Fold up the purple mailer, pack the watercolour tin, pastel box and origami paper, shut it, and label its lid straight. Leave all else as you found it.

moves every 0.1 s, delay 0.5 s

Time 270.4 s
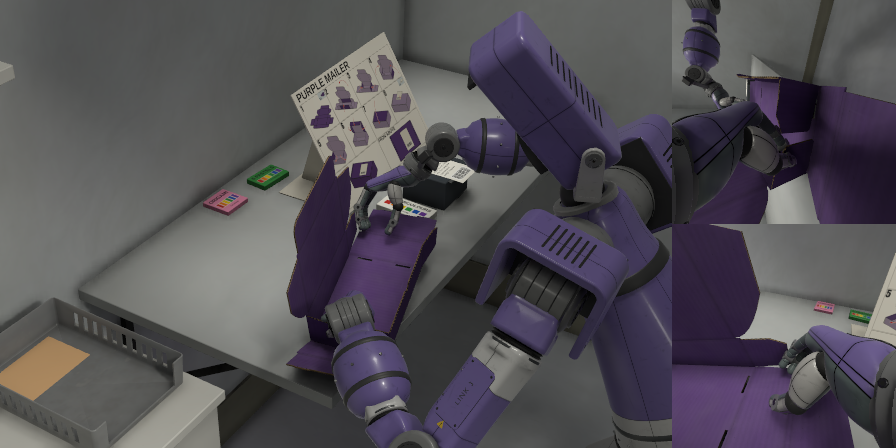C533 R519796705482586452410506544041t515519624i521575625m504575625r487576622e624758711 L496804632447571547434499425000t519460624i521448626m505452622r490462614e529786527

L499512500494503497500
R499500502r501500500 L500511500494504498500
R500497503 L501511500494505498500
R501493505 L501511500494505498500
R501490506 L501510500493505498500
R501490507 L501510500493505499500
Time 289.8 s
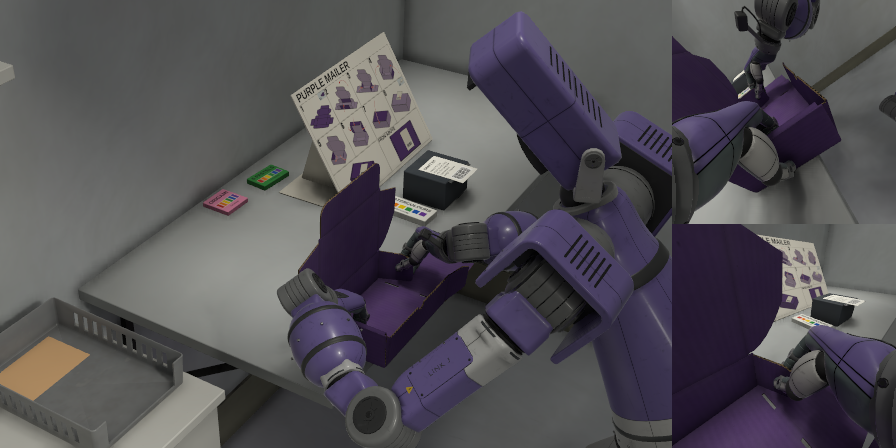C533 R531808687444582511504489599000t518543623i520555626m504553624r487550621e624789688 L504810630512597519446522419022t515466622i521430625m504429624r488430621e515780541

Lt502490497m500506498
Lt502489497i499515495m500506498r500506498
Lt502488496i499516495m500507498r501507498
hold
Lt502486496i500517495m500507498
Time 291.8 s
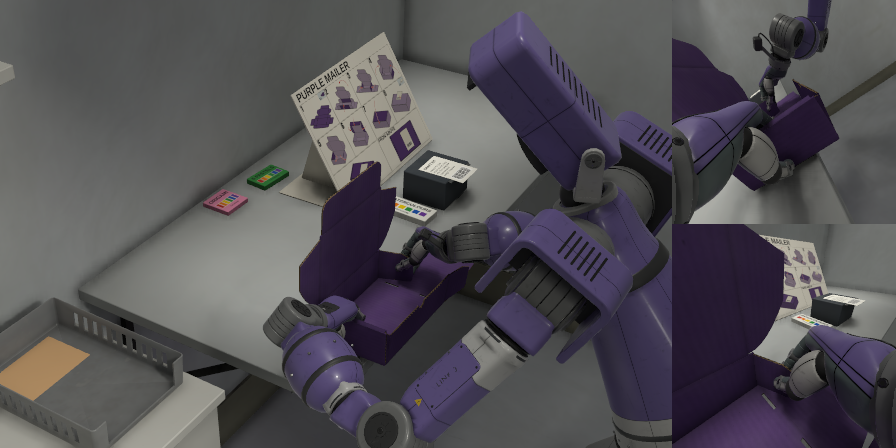C533 R531808687444582511504489599000t518543623i520555626m504553624r487550621e624789688 L503810629520594529449535422023t515466622i521428625m503428624r488428621e519782539

L503502508485500510500r499501500
L503502507488500507500t501506502i501500500m500501501r499502500
L501501503496500502500i500499500m500503501r500504500
L499501500503500498500m500504501r500505500
L497501497506500496500t500495499i500503500m500501500
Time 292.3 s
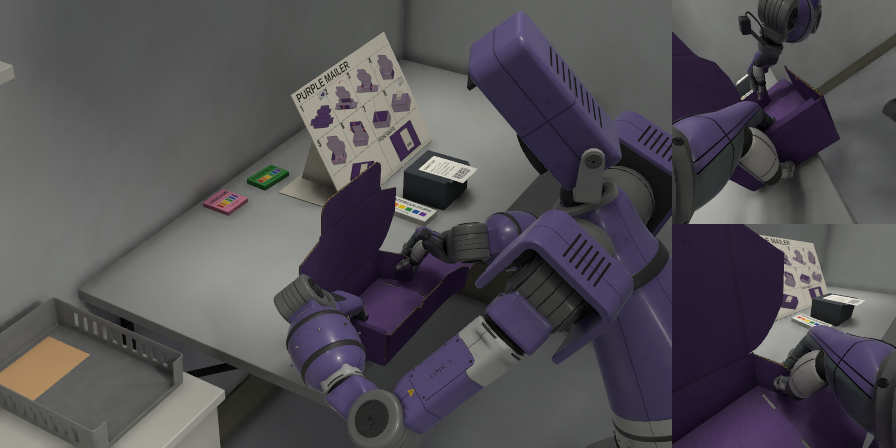C533 R531808687444582511504489599000t518543623i520555626m504553624r487550621e624789688 L504811631503600506445507417026t514470623i521429625m504429624r488428621e514778543

L496500496507500495500t501481495i500510498m500504498
L496499496510500493500t503470489i499517496m500507497r500504499
L496500496513500491500t504469486i499518494m500508496r501506498
L496500496516500490500t503472488i499516495m500508498
L497500498516500490500
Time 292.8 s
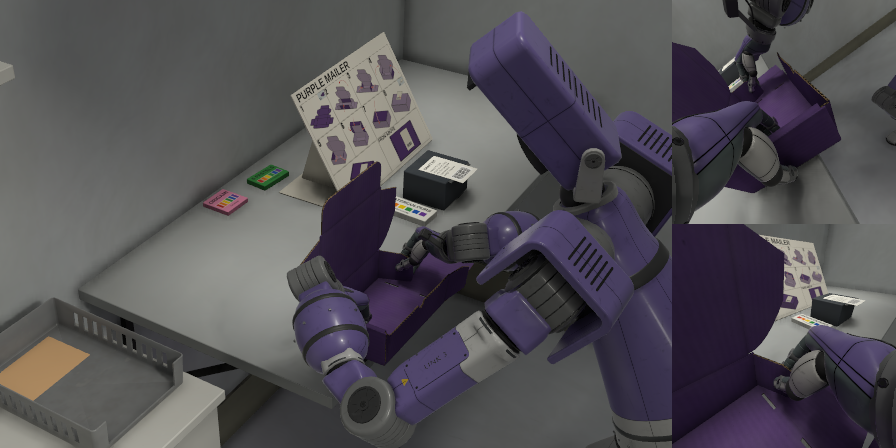C533 R531808687444582511504489599000t518543623i520555626m504553624r487550621e624789688 L505811632502600503445504416029t515474624i521429625m504431626r487433622e513778545

L498499499511500493500i500512496r500501500
Lt503475488
Lt504473487i500511496
Lr500501500
hold
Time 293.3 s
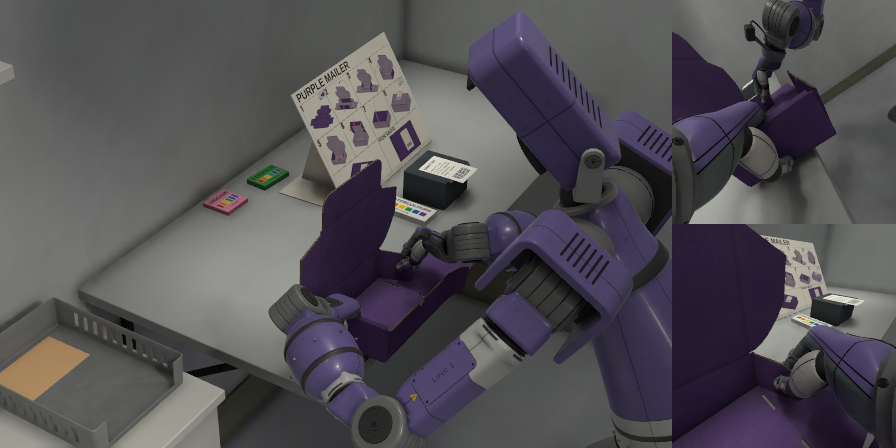C533 R531808688444582511504490599000t518543623i520555626m504553624r487550621e624789688 L503811630516596524448529420007t515462622i520441623m504440623r488438620e518781539

hold
L499501500
L499504500i500510497m501503498r500501500
L499505500
L500504500
L500502500
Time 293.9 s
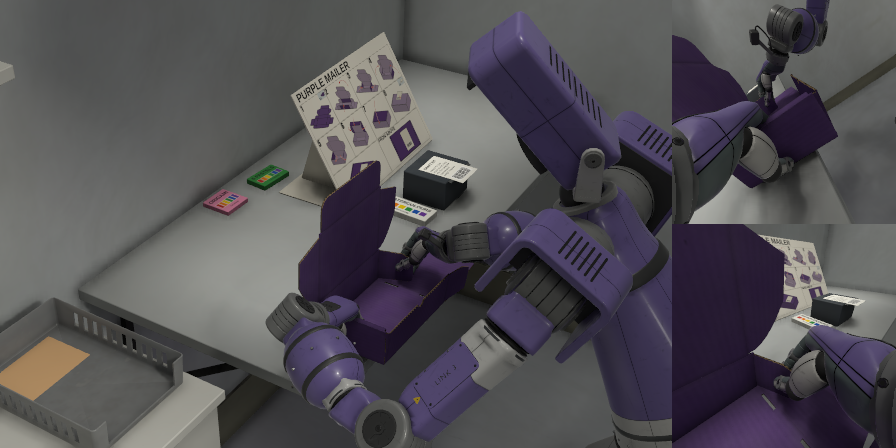C533 R531808688444582511504489599000t518543623i520555626m504553624r487550621e624789688 L503811630517595526449530420007t515462622i520441623m504440623r488439620e518781539

L500501501t503475488r500502500
hold
hold
Lt502481492i500507498
Lt501493498i500502500m500501500r500501500
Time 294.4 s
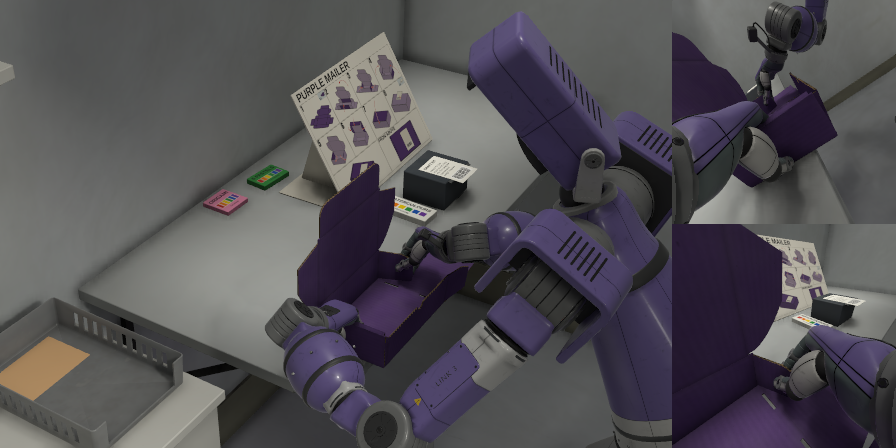C533 R531808687444582511504489599000t518543623i520554626m504553624r487551621e623789688 L503813629517595527449532420006t515461622i521441623m505441622r488439620e519782539

Lt500501500i500499500m500499500r500499500
Li500499500m500498500r500498500
Lt500500499i500499500r500498500
hold
L499499500500500500500r500499500
L501487500494500503500e491489497
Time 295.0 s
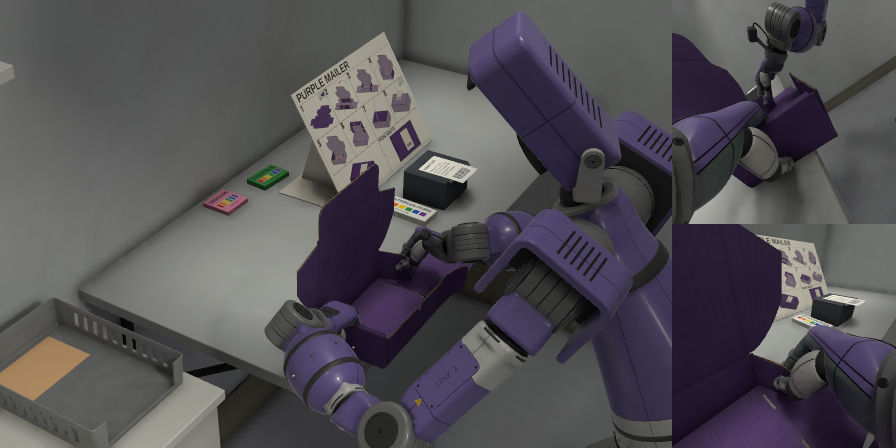C533 R531808687444582511504489599000t518543623i520554626m504553624r487551621e623789688 L503813630518595527449533421008t515463623i521441623m505440622r488440621e519782539

L502473499488500507500i500501499m500500499
R499514500 L502464499485500510500
L502464498485500510500t501500500i500501499m500500499r500499500
L499470495487500508500t500501500
L496477492490499506500t500502500i500501499m500500499
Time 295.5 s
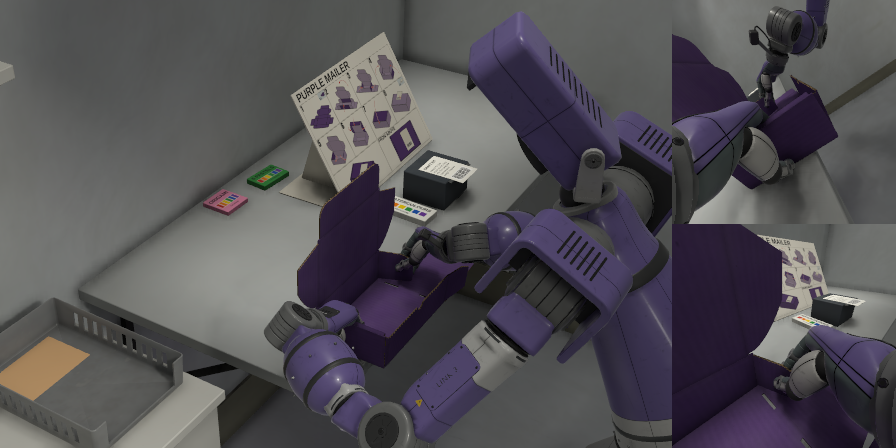C533 R531808687444582511504489599000t518543623i520554626m504553624r487551621e624789688 L503812630518594528449533421013t515465622i521438624m505438623r488437621e518781539

L493489489494499504500i499503499m500502499r500501499
L493500489i499506499
L493506491i500508498m500506498r501505498
L495507494i500510498m501508498
L496503495i500512497m501509497r501508497
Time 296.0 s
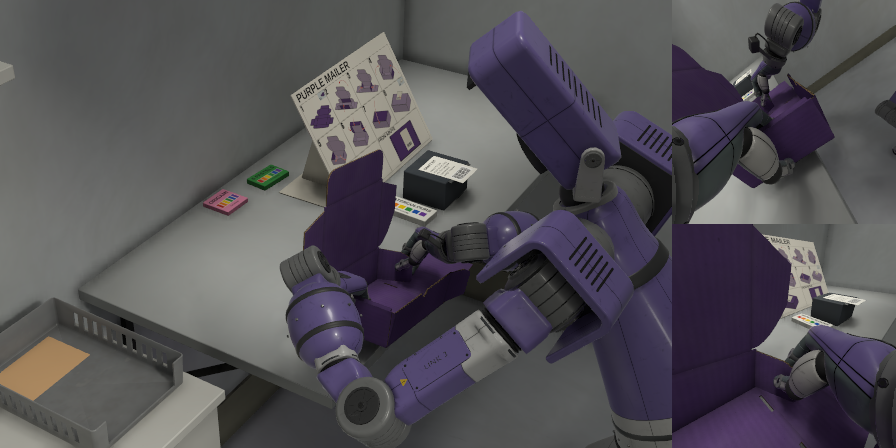C533 R531809687443582510504490599000t521544622i520555626m504552624r488548621e623789688 L504796628502600502446503416017t515465622i521433624m505433623r488433622e509771542

L496497496i500512497m501510497r501508497
L496485496i500513496m500511496r501509497
L496476496i500514496m500511496r501509497
L496480496i500514496m500511496r500510497
Li500514496m500511495r500509497
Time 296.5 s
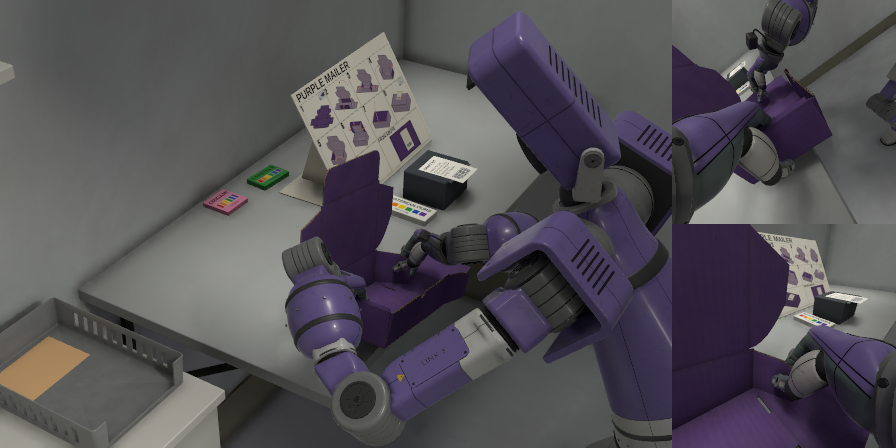C533 R530809686443582510503490599000t522544622i520554626m504552624r488549621e623789688 L503797625500600500446500416020t515466622i521431624m505431624r488431622e509771541

L496495495i499514496r500509497
Li499514496m500510495
L495497494i499514496
R500509506497502497500 L494503494m500510495
R497506504494501498500 L494509494i500514496
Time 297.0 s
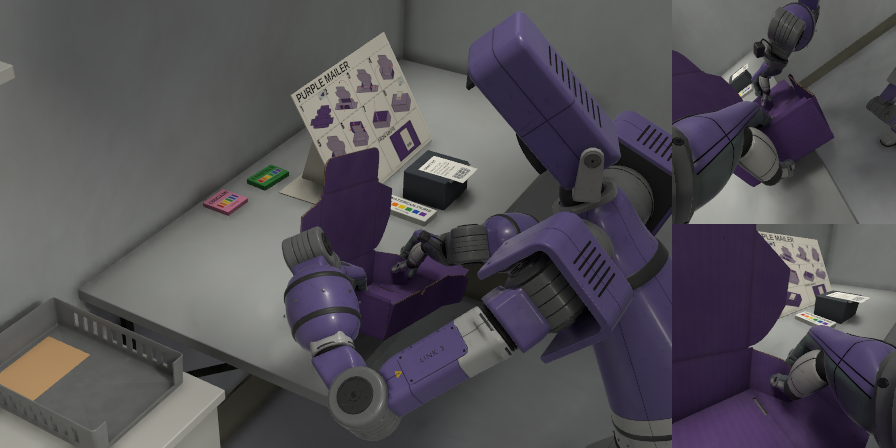C533 R530809685443582509502491600000t525543622i520553625m504550624r488546620e623790687 L503791626500600499446499416017t515466622i521434623m505435623r488434621e507768542

R495503502493501499500 L494513493i500514496m500510496r501508497
R495501501494501499500 L494515494501499500500
R496501500495500499500 L495516494502499499500m499506497r500504498
R497501499496500500500 L496516494i499506497r500501499
R498500499497500500500t497530484m501490495r501495498 L496517494502500499500i500503498m500501499r500499500
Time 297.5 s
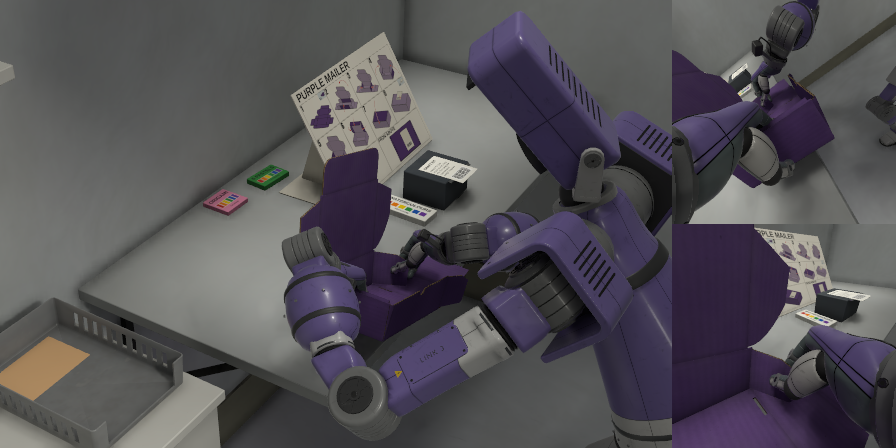C533 R529809685443582504502497600000t525543622i519553625m504551624r488547620e623790687 L502794625500600500446500416013t515466622i521439623m505438622r488437620e508769542

R499500499 L496517494502500499500t500499500i500501499m500499500r500496502
R499500499500500499500 L497517495502500499500i500500499m500498501r500494503
R499501498501500498500t498532483 L498516496502500499500i500499500m500497501
R499501497502500498500 L498515496i500499500m500497501
R499501497502500499500e495499501 L498514497502499499500i500498501m500497502
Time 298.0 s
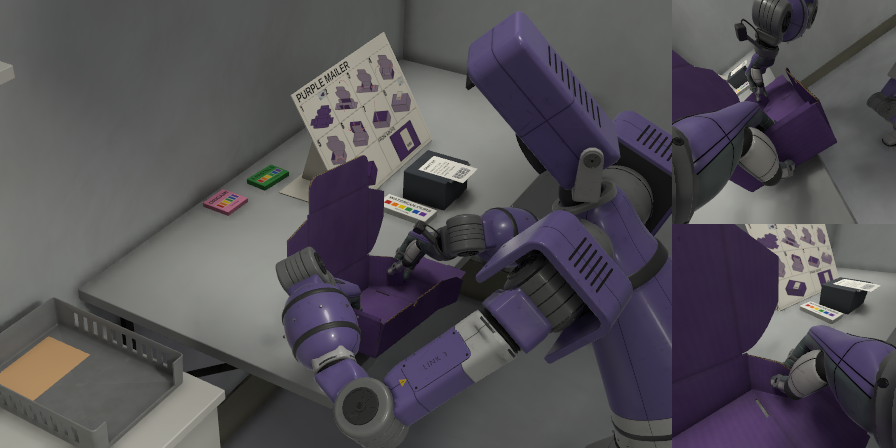C533 R527808683442582498501503600000t523542623i519553625m504552625r487550621e622790687 L500802623502600503446503416008t515466622i521444621m505443620r489441618e511772538

L499509498i500498501m500497502
L500504499500500500500i500498501
Li500498501
hold
Li500498501
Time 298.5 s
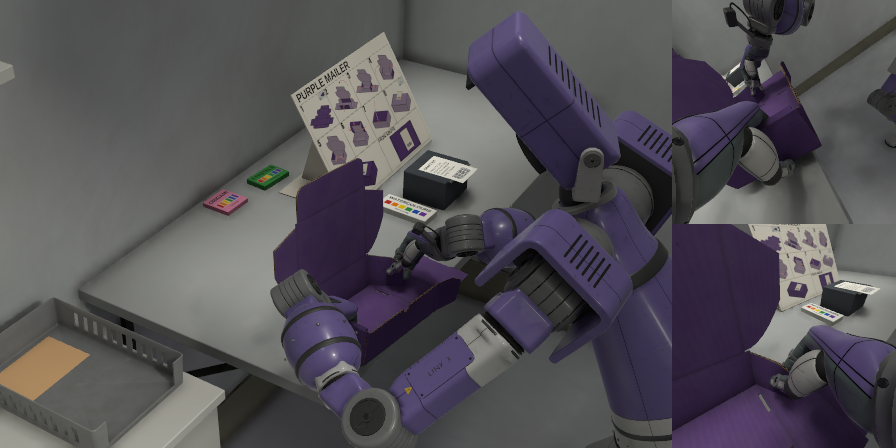C533 R527808682444583500500500600000t524543623i519553626m504551624r488546620e620790687 L499809621504600506447507416012t515466622i521441622m504438621r488436621e513775535

hold
Lt500502502i500493502m500500502r499499501
hold
Lt500501502m500496502
Rt498531482m500493496 Lt500498501
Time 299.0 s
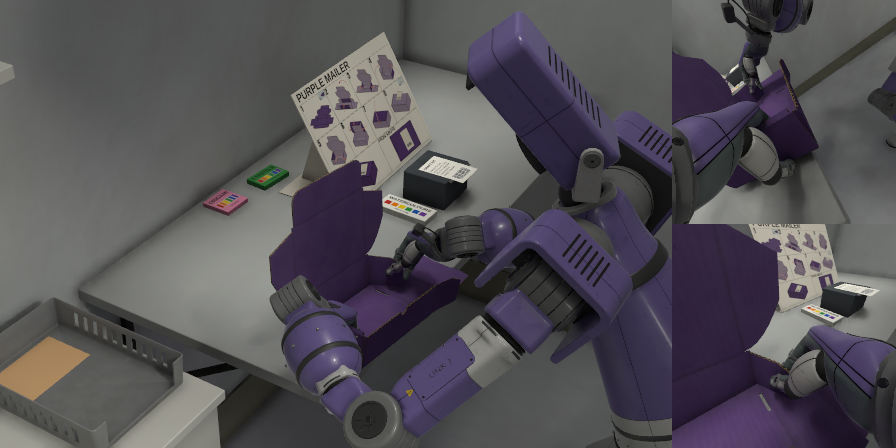C533 R527808682444583500500500600000t524542623i519553626m504551624r488546620e620790687 L499810621504600506447507416014t515466622i521438623m504436623r488435621e514775535

Lt500497500i500499500
Lt500496500
Lt500496500
Lt500498499i500501500m500501500r500502499
Lt501490496i500505499m500503499r500503499
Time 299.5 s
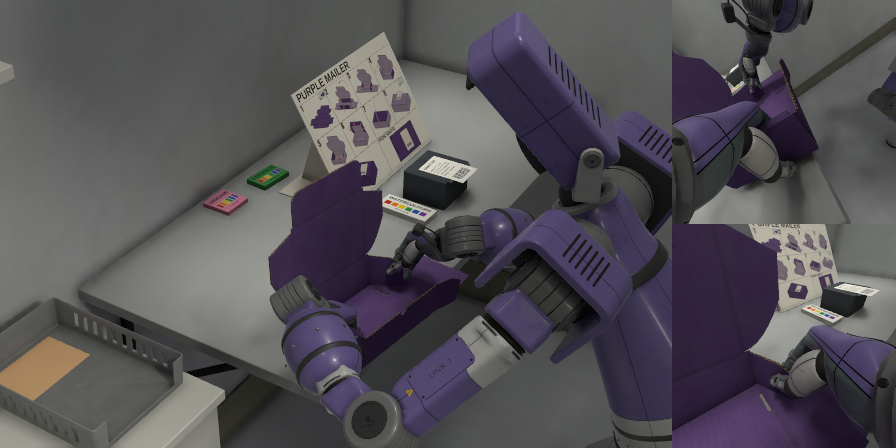C533 R527808682444583500500500600000t524542623i519553626m504550624r488546620e620790687 L499810621504600506447507416020t515467624i521431625m504433625r487433622e514775535

Lt502483493i500510498m500506498r500504499
Lt502481492i500510497
Li500506498m500505499
Lt501487495i500504499r501504499
hold
Rt499531482m501494497r500500501
R499503499500500499500 L501501500t502486494i500504499m500504499r500503499
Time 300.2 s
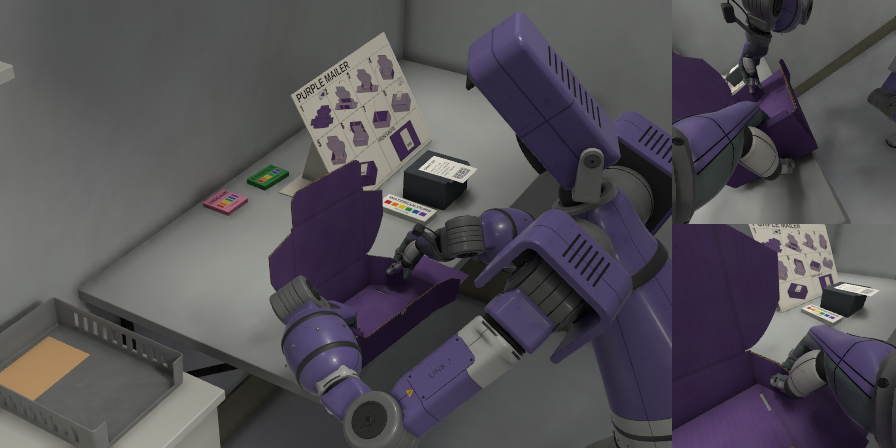C533 R527808682444583501500499600000t524543623i519554626m504550623r488546619e620790687 L499810621504600506447507416009t515460623i521437624m504435624r487434622e514775535

R500504498501501499500 L502503499501499499500
R501504497r500498499 L503505497502498499500
R501505497501501499500 L504505496502498499500
R502506497 L505505495501498499500
R502507496501501498500 L505506495501497498500
R502508496501501498500 L505507495502497498500
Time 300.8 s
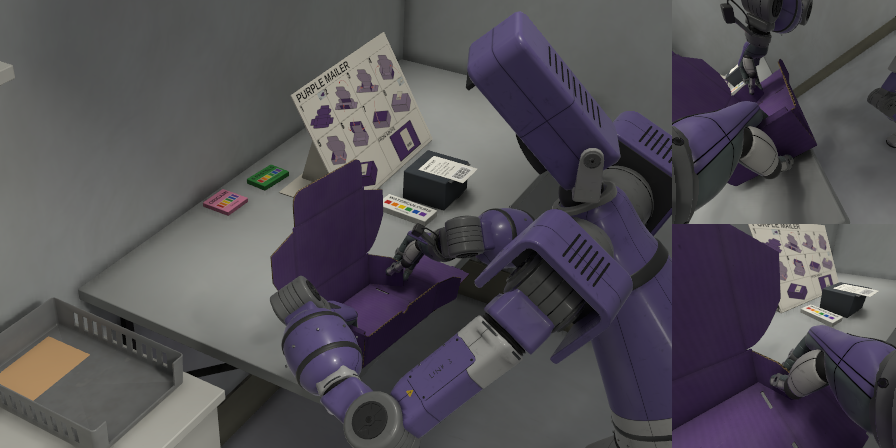C533 R527808682444583502501498600000t525543623i519554626m504550623r488546620e619790687 L500811621505600507447508415006t516458622i521439623m504437624r488436622e514775534

R502508497501501499500 L506507495502497499500
R503509497501501499500 L506506496501498499500
R503509497501502498500 L505506496501498499500
R503510498 L504506496501498499500t501487495i499506498
R503512498 L504506495501498499500
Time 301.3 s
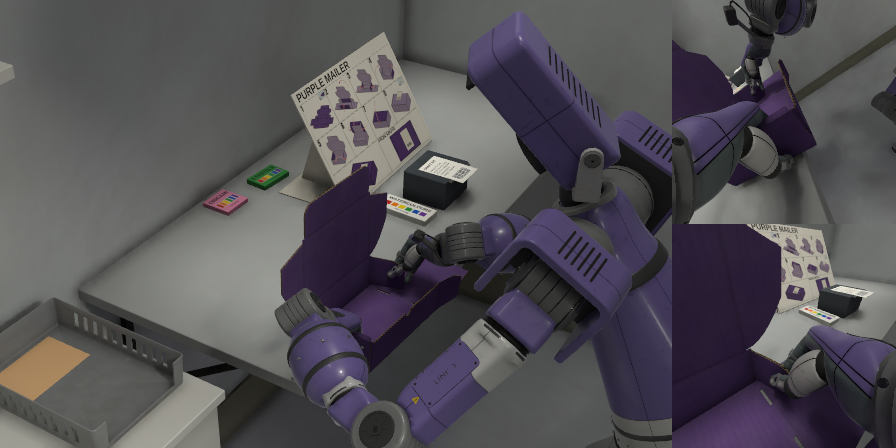C533 R528809680445583505502495600000t525543623i519554626m504551624r487546620e619791685 L503813619507599511451513414006t516458622i521438624m504437624r487435622e517777530

R504512498500501498500t495530483r501498499 L504506496i500506498r500504499
L503506497499499500500i500507498m500505499
L501506498t503489496r501505498
Lm500506499
hold
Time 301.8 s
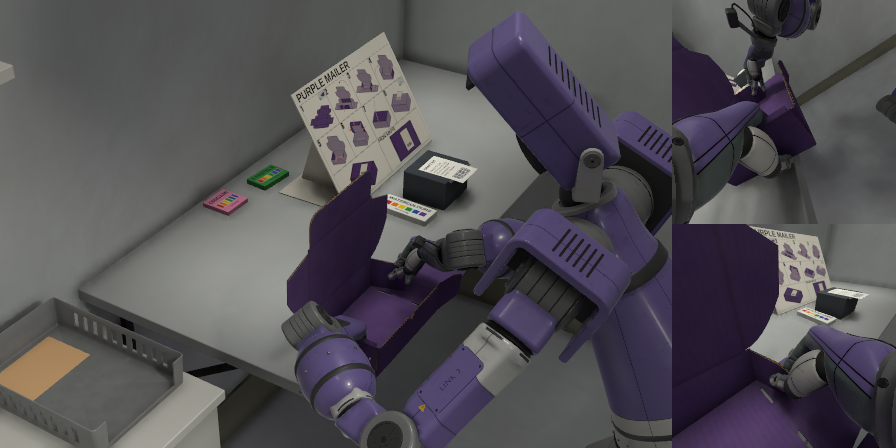C533 R528809679444583508504493600000t526543623i520554626m504551624r488545620e618792684 L505815617508599515454517413005t515457622i520438624m504436624r487434622e520777526

hold
Lt504480490i500513496m501509497r500506498
L500505498t505478489i500514495
L501504498t504479490i500513496
Lt503484493i499510497m500507498r501504499
L500503498t501495498i500503499m500502499r500501500
L500502498t499500500i500499500m499500500r500499500
Lt500501500i500499500m500499500
L500501499
L500500500t500501500
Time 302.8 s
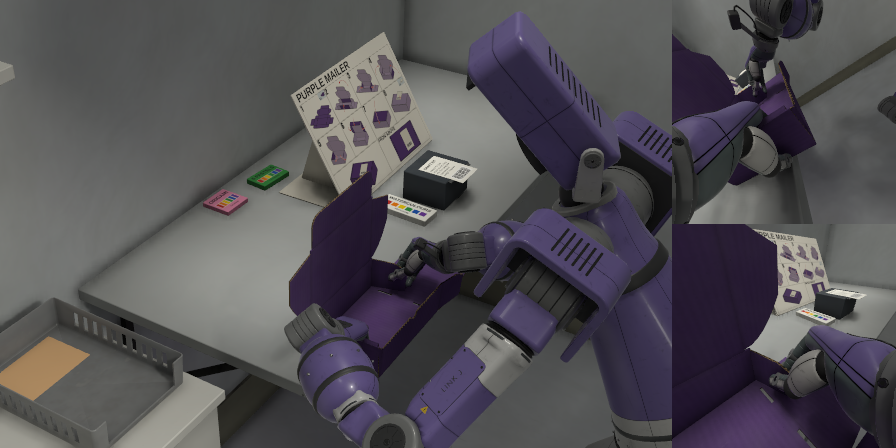C533 R529809679444582509504492600000t526543623i520554626m504551624r488545620e618792684 L506815617508599515455517412005t515457622i521438624m504436624r487434622e520777525

Lt500503500i500499500m500498500r500498500
L500499499t500511501i500493500m500494500r500494500
Li500494501m500495501r500497500
L499499500t500514502i500489501m500491501r500494499
L499499501i500494501r501497499
L499499501t500510501i500495501m500490501r501494499
L500499501i500499500
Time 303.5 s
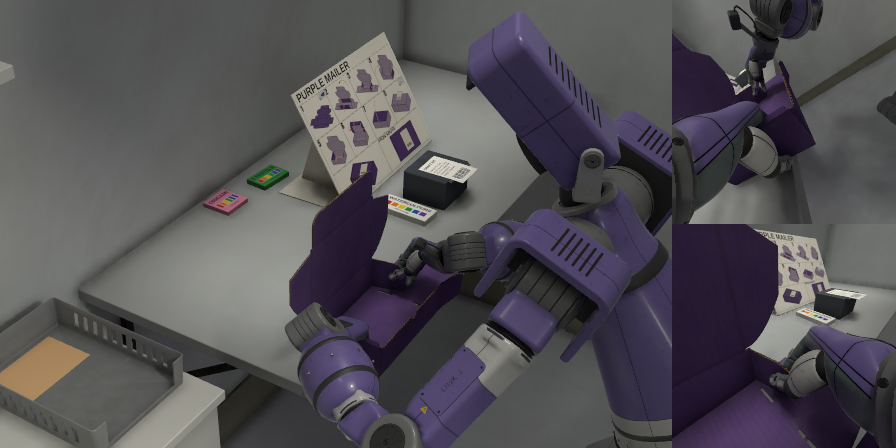C533 R529809679444582509504492600000t526543623i520554626m504551624r488545620e619792684 L506814617508599514455516412011t515460622i521435624m504433624r487431622e520777525

Li500501500m500494500
Lm500499500
Li500502500m500503500r500501501
Lm500506500
Lm500507500r500502501
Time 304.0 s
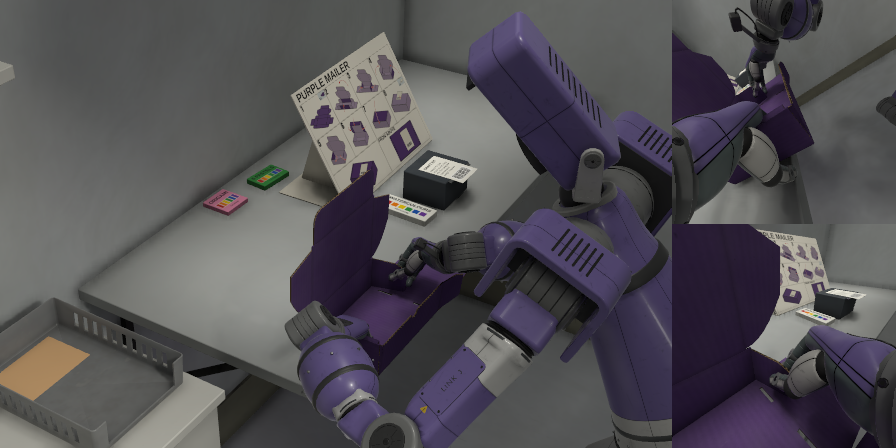C533 R529809679444582509504492600000t526543622i520554626m504551624r488545620e619792684 L506813617508599514455516412042t514478624i521423626m504420626r488421621e520777525

Li500502500m500506500
L499501500m500506500r499502500
hold
Lm500505499
Li501500500m500505499
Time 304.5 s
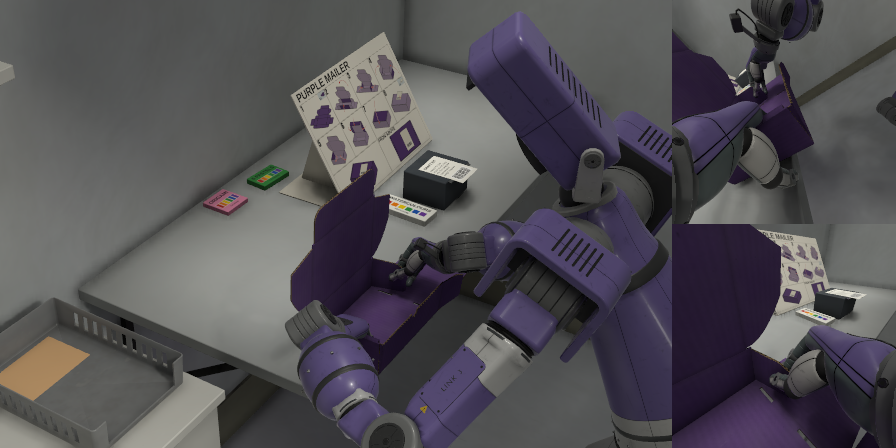C533 R529809679444582509504492600000t526544622i520554626m504551624r488545620e619792684 L506813617508599514455516412042t514479624i521424626m504422625r488421622e520777525

Li500499500
L498499503499501500500t501503500i500498500m500502499r501498500
L494497509498503501500m500501499
L491495514497505502500t500505500i500497500m500498499r500496500
L491494515497506502500t500504500i500497500m500496500r500498500
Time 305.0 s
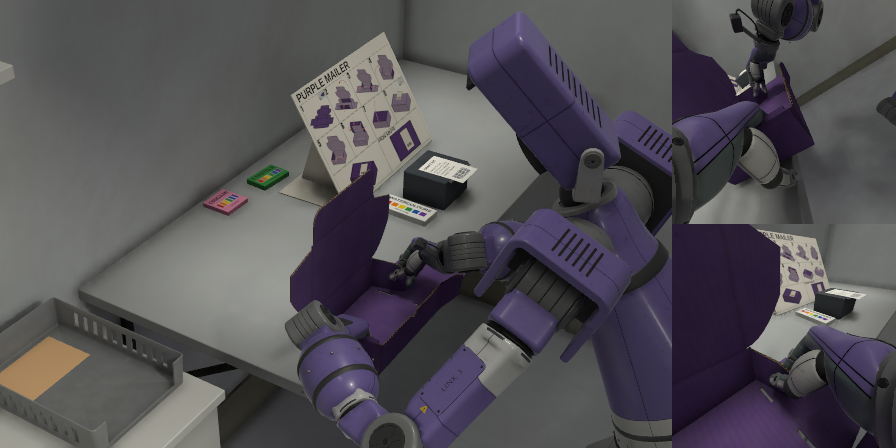C533 R529809679444582509504492600000t526543622i520554626m504551624r488545620e619792684 L506813617508599514455516412039t514479624i521426626m504425626r487423622e520777525

L493492513500505500500t500504500i500497500m500495500r500498500
R501511499 L497490510506503497500t500503500i500497500m500496500
L499490505512501493500t500499500i500501500m500499500r500502500
L499492501515500491500m500501500
L497495498514500491500t500496500i500504500m500505500r500500499
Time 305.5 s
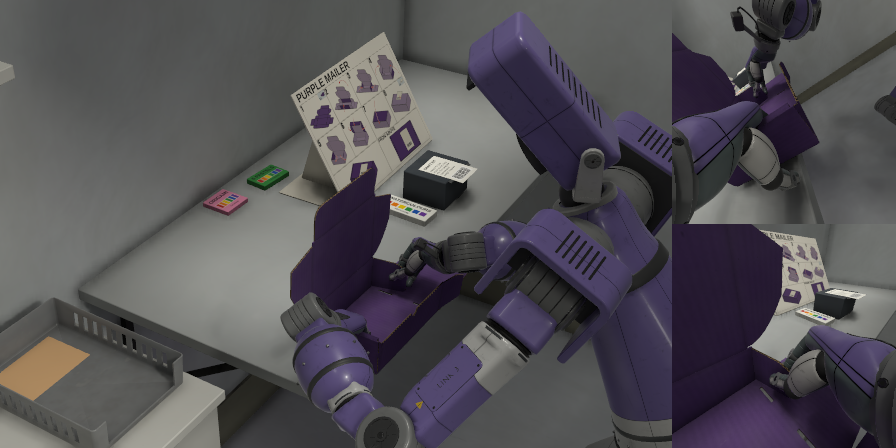C533 R529809679444582509505492600000t526544622i519554626m504551624r488545620e619792684 L503811621507599510449512415046t515484624i521422626m504423625r488420622e516777532

L497497497510500494500t500493499i500504499m500501500r500501499
L498500498t501484497i500508498m500503499r500502500
L498502499499500500500t502474493i499514497m500506498r500504500
L498502499497500501500t502478494i499513498r500504500
L499501499496500502500t502478492i500515497m500506499r500505499
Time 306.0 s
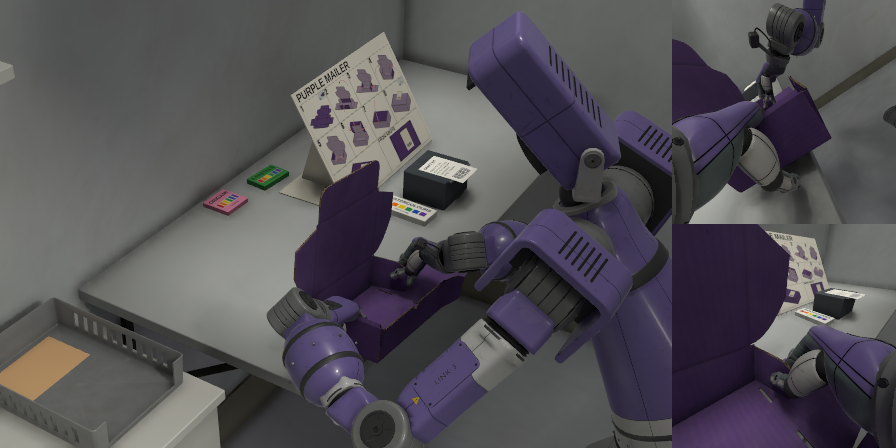C533 R529809680444582510505492600000t526545622i519555626m504551624r488545620e619792684 L503807624518594528449533421048t515484625i521421626m504421625r488420622e518779533

L499501499496500503500i500511498r500505499
L499501499497500502500t503475490i500516496m500509499r500504500
L499502499498500501500t503475490m500509499r500503500
L499502499498500501500t503475490i500514496m500508499r500503500
L499501499t503474488i499513496m500506499r500503500
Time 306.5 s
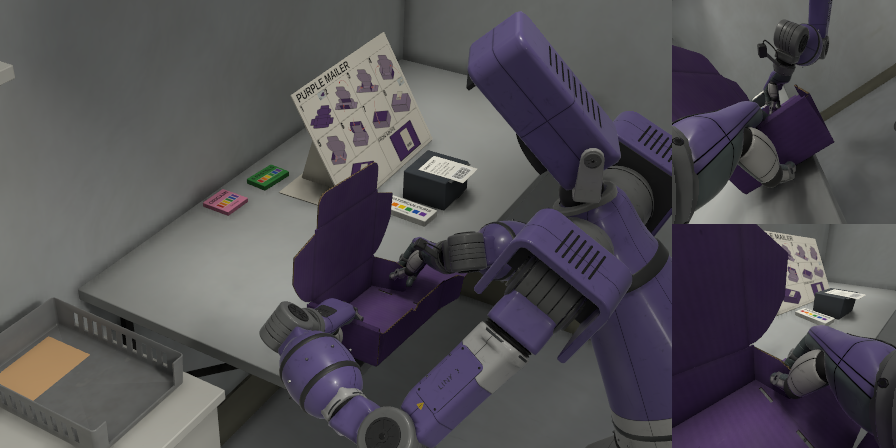C533 R529809679444582510505492600000t526545622i519555626m504551624r488545620e619792684 L502807623519594529449534421024t516468622i520431624m504427623r488424621e518779532

L498500498t503473488i499512497m500505499r500503500
L498500498503501498500r500503500
L498500497504501498500
L498499497505500497500t504474487r500503500
hold
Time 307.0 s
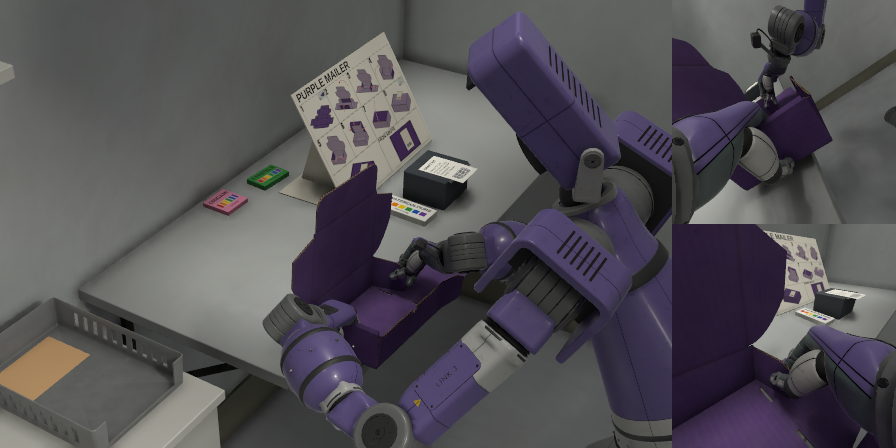C533 R529809679444582510505492600000t526545622i519555626m504551624r488545620e619792684 L501808622514597521448525418007t516462621i521441622m504440622r488431621e517778532

Lr500503500
L499498499504501498500
L499499499501501500500r500503500
L499500500496501503500
L500500501494501504500m500504499r500503499
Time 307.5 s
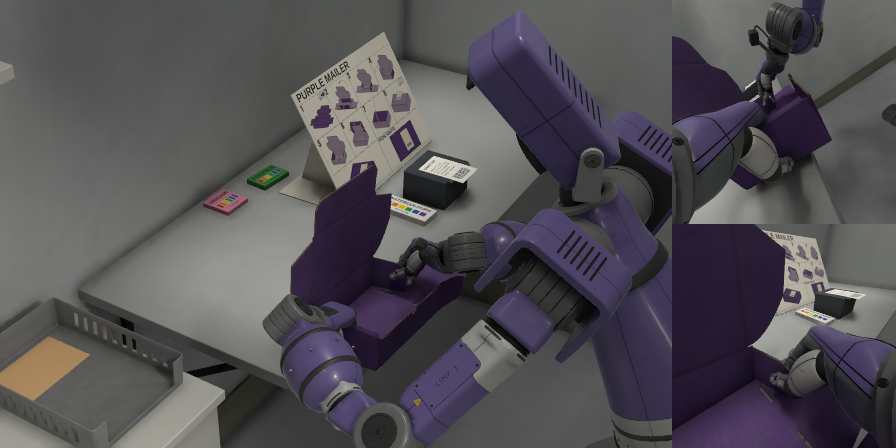C533 R529809679444582509504492600000t526545622i519555626m504551624r488545620e619792684 L501809622514597522449526418006t515462622i520441623m504441622r488435621e517778532

L501502502493500505500t504474487i500514495m501508498r500503499
L501503502491500505500
L501503503490500505500
L501503503490500506500t503474487i499515495m500509497
L501503503490500506500e492494508
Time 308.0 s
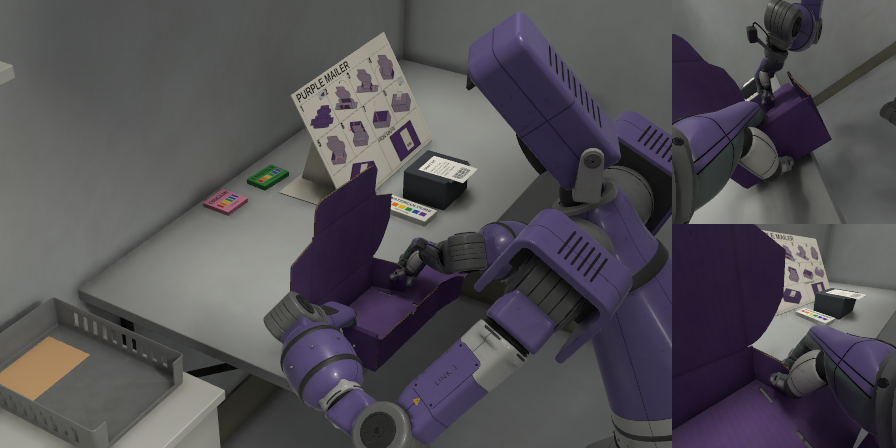C533 R529809679444582510504491600000t526545622i519555626m504551624r488545620e619792684 L501809621509598515447518417005t515459621i520440623m504439623r488438621e516776533

L501503502492500505500t504472486
L500502502494500504500t504470485i500514495r500501500
L500502501
L500501501498500501500
hold
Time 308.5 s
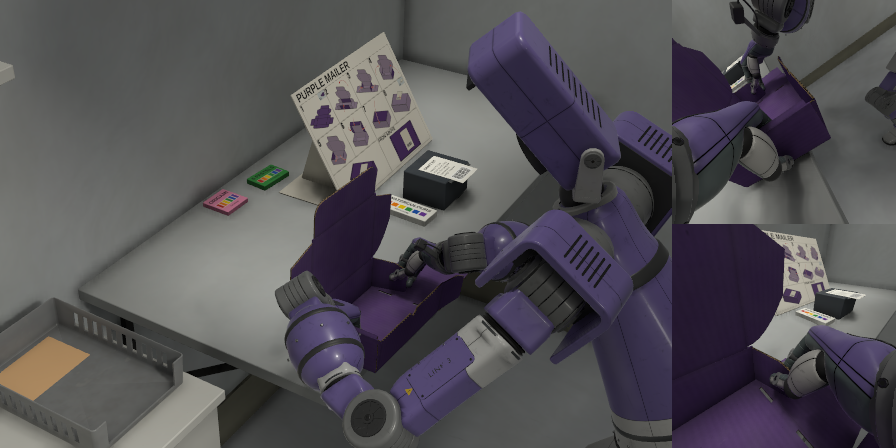C533 R529809679444582509504491600000t526544622i519555626m504551624r488545620e619792684 L501810622500600500446500416004t515461622i520442623m504442623r488440620e512774538

hold
L500505501
L500510501m500508496
L500512501
L500511501t504469484r500502500
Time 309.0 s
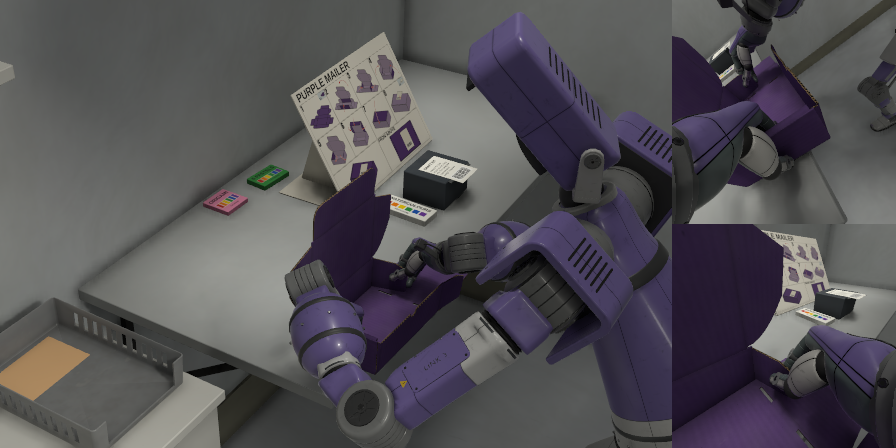C533 R529809679444582509504492600000t526544622i519555626m504551624r488545620e619792684 L501811622495600492446490416004t515461623i521443624m504442623r488440620e511773539

L500508501
L500508501
hold
Li499512496m501507498r500502500
hold
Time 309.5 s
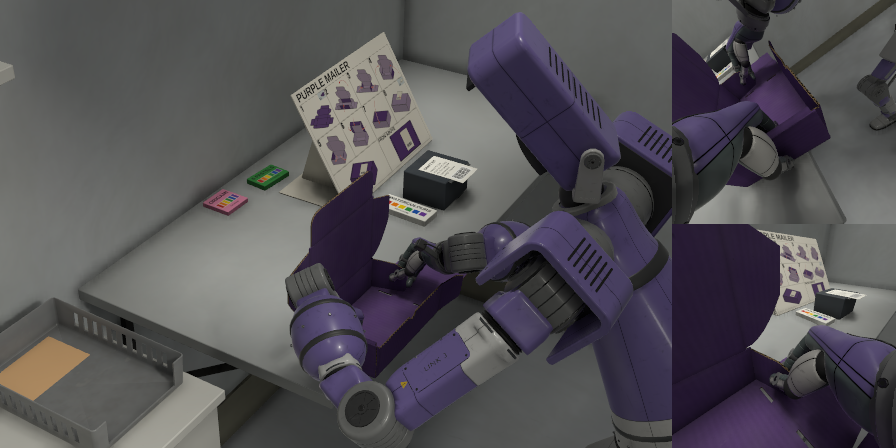C533 R529809679444582509504491600000t526544622i520554626m504551624r488545620e618792684 L501813622495600492446491416004t515461623i521443624m504443622r488441620e512774539

L500508501
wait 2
L500507501t503473487i500510496m500506498
Lt502480492i500507498m500504499
L500506501t501493498i500502500m500502500r500501500
L500505501t500501500i500499500m500499500r500499500
Li500499500r500498500
L499503500i499500500r500499500
L499502500i500499500m500499500r500499500
L499501500t500502499i500495500m500496500r500497500
Lt500509500i500489501m500490502r500492500
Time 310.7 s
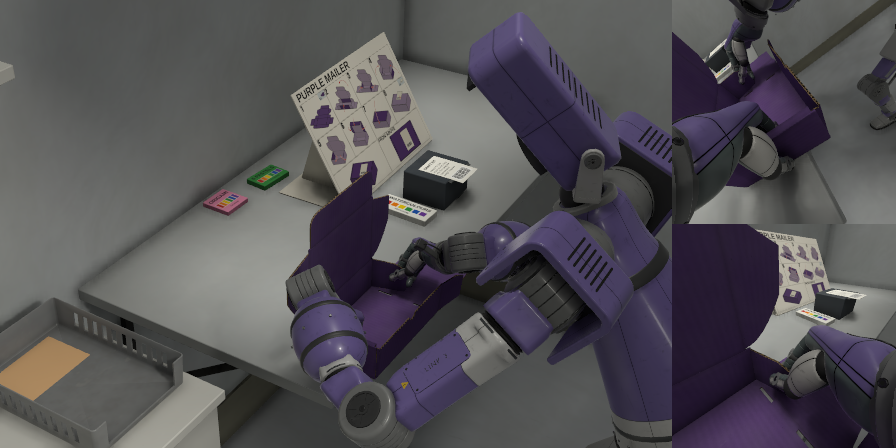C533 R529809679444582509504491600000t526544622i520554626m504551624r488545620e618792684 L501814622495600492446491416006t515463624i521443624m504442623r487442621e512774539

L500500501t500508501i500491502m500494502r500496500
L500500501t500510501i500485502m500491502r500493501
L500499501t500504501i501488501m500496501
Lt500506500i501485500m500494500r500493500
L499500501t500504500i501488500m500497500r500495500
hold
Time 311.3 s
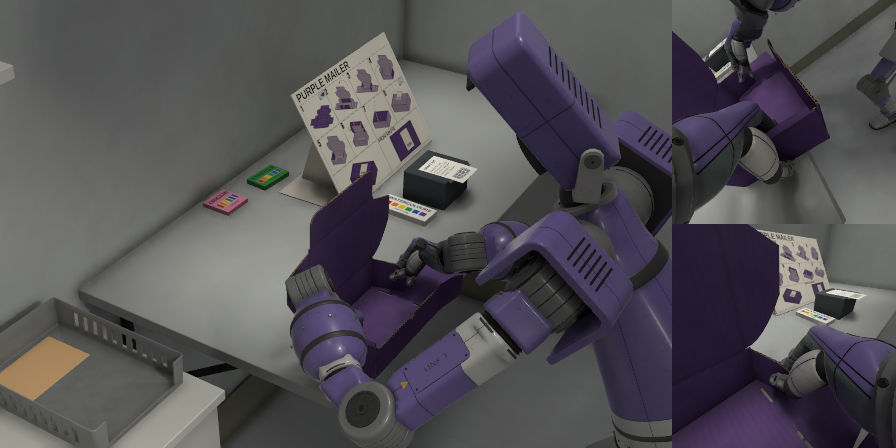C533 R529809679444582509504491600000t526544622i520554626m504551624r488545620e618792684 L501814622495600492446490416021t515471624i520436624m504434624r487435621e512774539

Lr500499500
Li500498500m500499500
Li500500501m500499500
Li500502501m500500501
Li500503501
